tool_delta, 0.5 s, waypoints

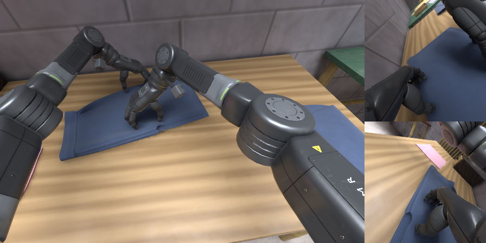R -124 442 381, 0 100 -1, -94 0 -33, 66, tips 15 7 124, 21 87 126, 4 87 125, -13 88 121, -27 88 110. L -190 441 564, 0 100 0, -94 0 -33, 66, tips 15 -6 124, 21 -87 125, 4 -87 125, -12 -88 122, -28 -90 109. Base. Head 9 40. Camera 464, -2 76 65, 100 2 0

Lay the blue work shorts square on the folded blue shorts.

R500500510500500500501t500499500i500500500m500500500r500500500l500502500 L500500509500500500501t500500500i500500500m500500500r500500500l500500500 B500500500 E500500
